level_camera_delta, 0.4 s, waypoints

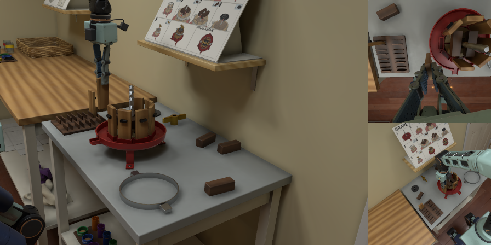R -257 319 1167, 0 100 0, 76 0 -64, 11. Base. Camera 550, 2 37 93, 100 -5 0

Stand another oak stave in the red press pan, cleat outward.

R533515453500448500489 B500500500
